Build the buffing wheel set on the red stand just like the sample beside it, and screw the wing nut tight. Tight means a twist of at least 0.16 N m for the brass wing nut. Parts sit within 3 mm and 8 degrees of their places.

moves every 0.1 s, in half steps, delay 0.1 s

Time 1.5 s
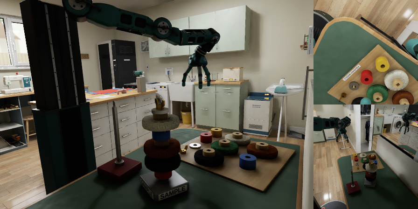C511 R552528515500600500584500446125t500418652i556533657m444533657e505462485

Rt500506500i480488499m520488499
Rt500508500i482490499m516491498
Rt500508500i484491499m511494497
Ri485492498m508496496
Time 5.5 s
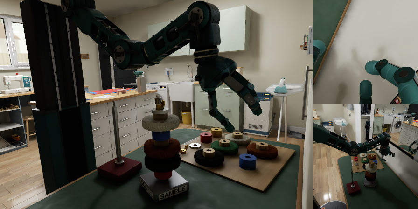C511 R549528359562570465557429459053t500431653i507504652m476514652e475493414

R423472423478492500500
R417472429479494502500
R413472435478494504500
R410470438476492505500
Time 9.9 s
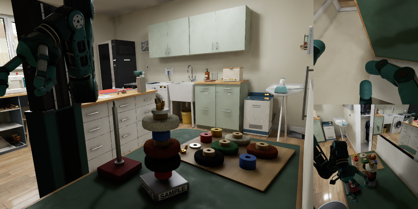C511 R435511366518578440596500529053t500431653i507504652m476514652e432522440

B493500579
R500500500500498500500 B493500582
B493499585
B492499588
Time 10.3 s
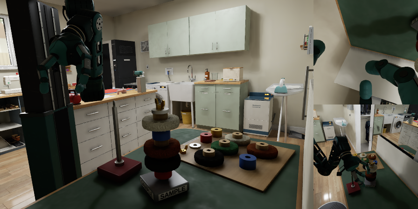C511 R453511375530578445588500548053t500431653i507504652m476514652e435522446

B492499589
B493499589
B493499588
B493499588
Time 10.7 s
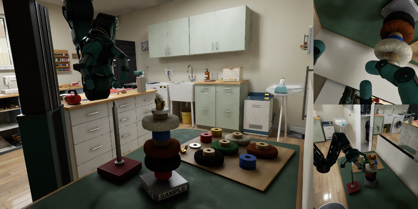C511 R475511392544578456571500571053t500431653i507504652m476514652e438522457

B492499586
B493499584
B493499580
B494499576
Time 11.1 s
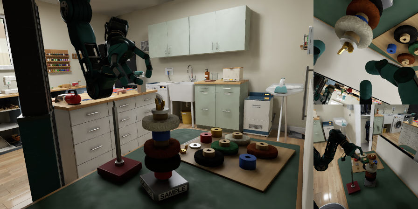C511 R489511412553578468552500586053t500431653i507504652m476514652e437522465

B494500571
B494500566
B495500560
B495500554
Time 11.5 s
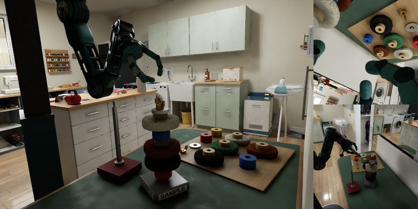C511 R496511427558578477536500593053t500431653i507504652m476514652e436522470

B496500547
B496500540
R499500498 B498500533
B498500525
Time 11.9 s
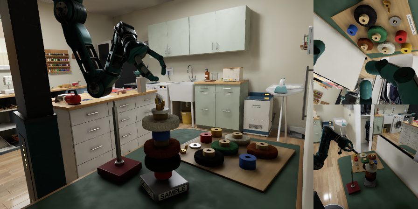C511 R499511439560578485524500597053t500431653i507504652m476514652e434522475

B499500517
R499500498500502500500 B499500509
B502500503
B509500503
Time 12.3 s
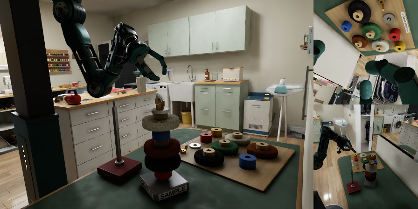C511 R500511443561578487520500598053t500431653i507504652m476514652e434522476

B520500506
B530500510
B539500513
B547501516
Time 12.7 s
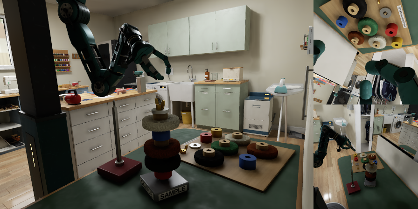C511 R507511453561578489518500598053t500431653i507504652m476514652e441522485

B555501519
B562501521
R501500504 B566501521
B570501524
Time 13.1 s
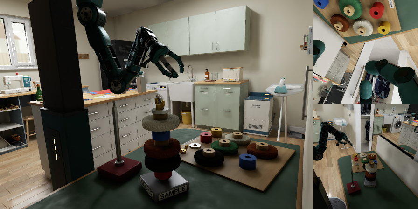C511 R522511474562578492513500599053t500431653i507504652m476514652e452522500

B572502525
B573502525
B574502524
B571501522
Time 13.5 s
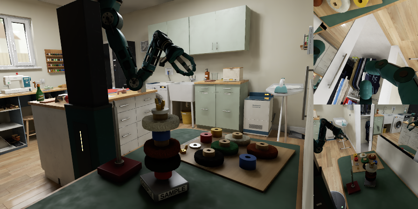C511 R542511506562578496506500600053t500431653i507504652m476514652e469522526

B568501522
B563501521
B558501520
B550501517
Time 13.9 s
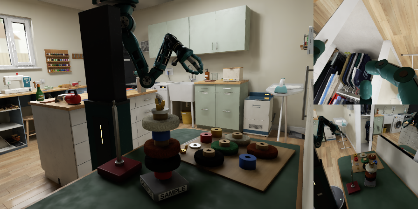C511 R559511539562578500499500600053t500431653i507504652m476514652e487522557

B543501514
R496498495 B534501511
B524500507
B514500503
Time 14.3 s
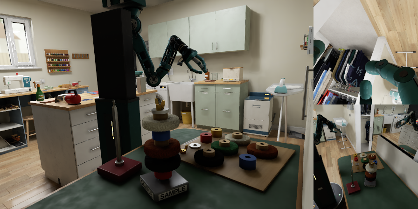C511 R566511556562578502496500600053t500431653i507504652m476514652e494522572

hold
B501500496
B499500488
B500500478
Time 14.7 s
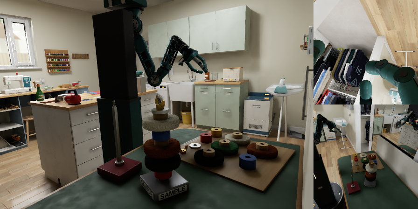C511 R567511555562578502497500600053t500431653i507504652m476514652e495522572

B501500470
R503500501 B502500464
B503500457
B503500450
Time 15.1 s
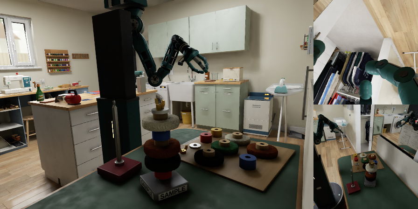C511 R567511545562578496507500600053t500431653i507504652m476514652e497522569

R499500498 B503500443
R499500498 B503500438
B503500433
B503500428
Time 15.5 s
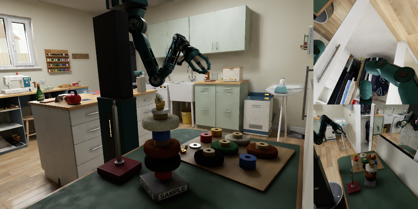C511 R565511530561578487521500598053t500431653i507504652m476514652e499522565

B503500424
B504500420
R499500498 B504500416
B505500414
